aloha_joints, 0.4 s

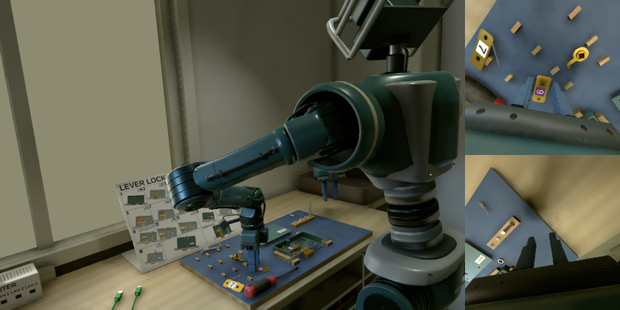R joints 72 61 -94 109 -105 75 -99, 406 -280 112, -1 0 -100, -50 -87 1, 26. L joints 62 47 -100 112 -120 70 106, 352 181 33, 0 0 -100, 57 -82 0, 35. Torso joints 486. Base. Camera -350 806 550, 76 -62 -19, -64 -77 -7
[1.089, 0.817, -1.750, 1.948, -2.102, 1.220, 1.859, 0.31, 1.249, 1.058, -1.639, 1.901, -1.838, 1.303, -1.734, 0.24, 0.486, 0.000, 0.000, 0.000]

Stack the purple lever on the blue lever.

[1.080, 0.811, -1.752, 1.937, -2.109, 1.213, 1.857, 0.16, 1.248, 1.057, -1.639, 1.900, -1.838, 1.303, -1.734, 0.24, 0.486, 0.000, 0.000, 0.000]
